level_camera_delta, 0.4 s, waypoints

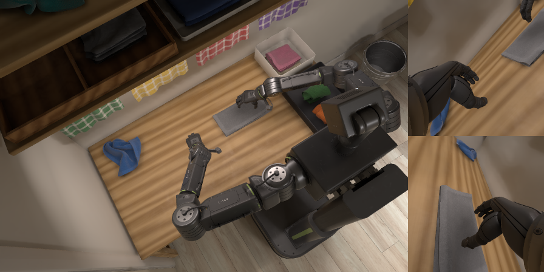R 71 1406 698, -5 100 1, -99 -5 12, 64, tips 12 1 105, 18 77 106, 3 77 106, -11 78 102, -23 79 90. L -154 1350 490, -2 100 7, 33 7 -94, 41, tips 12 -13 104, 18 -67 105, 3 -67 105, -11 -68 103, -24 -69 92. Base. Camera 2288, -9 93 36, 100 10 0

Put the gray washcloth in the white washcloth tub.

R480530499500444496499t500500500i500500500m500500500r500500500l500500500 L500500500500500500501t500500500i500500500m500500500r500500500
